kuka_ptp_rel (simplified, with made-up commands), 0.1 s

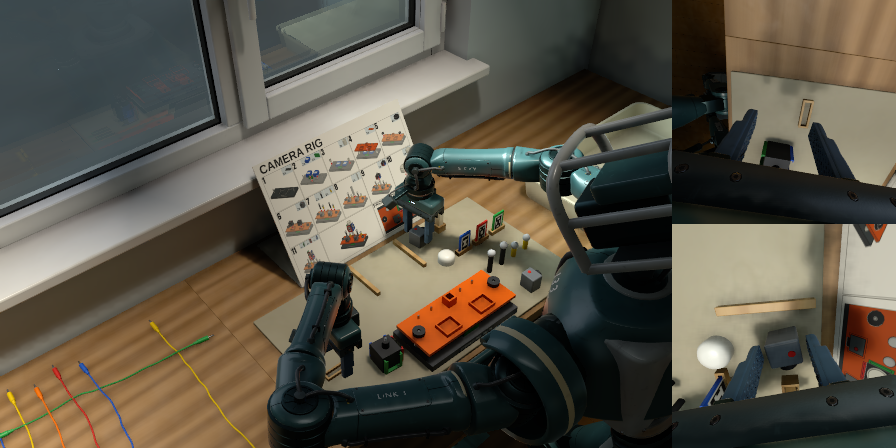R joints 86 9 -98 43 -87 82 -65, 615 -110 46, 0 -1 -100, 99 15 -1, 50. L joints 107 68 -110 118 94 -83 -47, 393 299 116, 0 0 -100, 100 -9 0, 60. Torso joints 300. Base. Camera -318 773 1188, 62 -43 -65, -61 -79 -5

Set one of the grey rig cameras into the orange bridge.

R: PTP_REL {A1 -0.02, A2 -0.09, A3 -0.02, A4 -0.05, A5 -0.01, A6 -0.01, A7 0.05}
R: GRIP(27.0)
L: PTP_REL {A1 -0.02, A2 0.04, A3 -0.01, A4 -0.02, A5 -0.01, A6 0.02, A7 -0.05}
